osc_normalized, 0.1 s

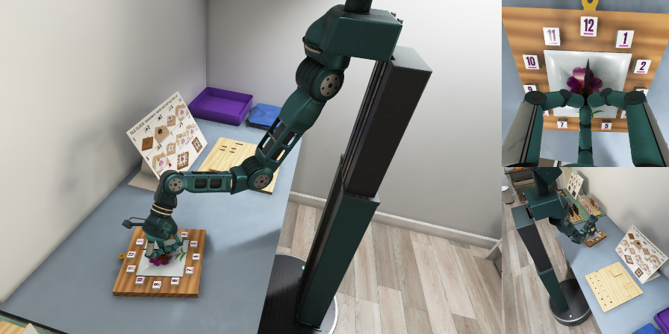R 446 307 60, 0 1 -100, -24 -97 -1, 7, tips 0 -11 136, 11 6 136, -10 6 136. Base. Camera 118 841 857, 12 -79 -60, -97 -21 9

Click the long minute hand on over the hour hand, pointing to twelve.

[-0.003, 0.001, -0.014, 0.000, 0.000, 0.000, 1.00, 0.000, 0.000, 0.000, 0.000, 0.000, 0.000, 0.000, 0.000, 0.000, 0.000, 0.000, 0.000]
